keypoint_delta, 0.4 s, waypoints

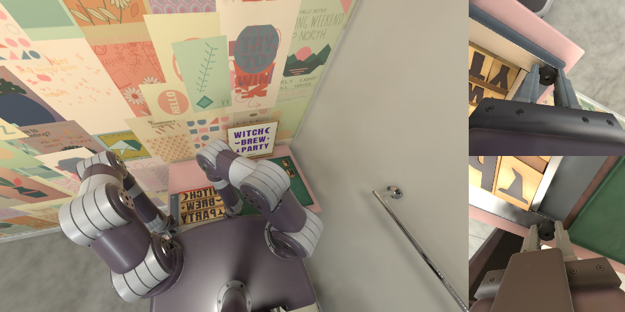R -4 858 218, 0 100 0, 65 0 76, 27. L -312 857 154, 0 100 0, -83 0 -55, 27. Base. Head -12 54. Camera 899, 0 81 58, 100 0 0

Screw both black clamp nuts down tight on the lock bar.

R501501502491499537508499460 L500500501502500538497499460 B500500500
